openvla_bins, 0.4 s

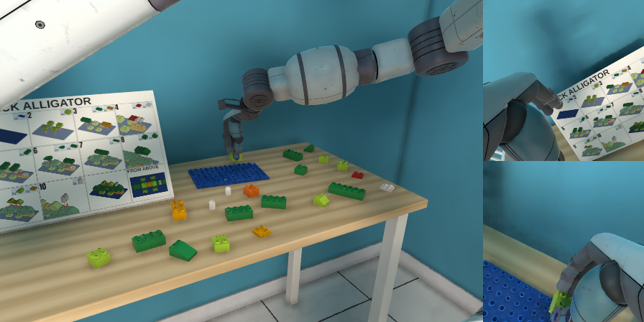R -23 -30 1155, -3 92 40, -33 -38 86, 25, tips 22 36 153, 30 81 154, 6 82 155. L -412 -190 647, -1 93 37, 53 32 -78, 119, tips 21 14 152, 30 -130 154, 6 -130 154. Base. Camera 1199, 1 -93 -37

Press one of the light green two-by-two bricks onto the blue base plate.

126 134 121 136 124 128 22 128 128 128 128 128 128 128 128 128 128 128 128 128 128 128 255 128 128 128 128 128 128 128 128 128 128 128 128
